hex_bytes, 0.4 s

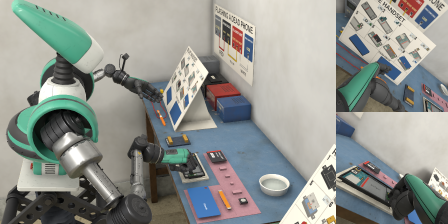R 49 817 1264, 45 89 7, 88 -46 13, 0, tips 21 44 80, 17 48 125, 6 44 75, -10 40 66, -22 39 60. L -101 700 1700, 52 42 -74, -69 -30 -66, 96, tips 15 12 123, 21 -106 124, 4 -106 125, -13 -107 122, -28 -104 102. Base. Camera 842, -2 42 91, 100 4 0

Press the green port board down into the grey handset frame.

7B984779C9B4803803FFF800800800800800800800800800800800800800800800800800800800800800000800800800800800800800800800800800800800800800800800800
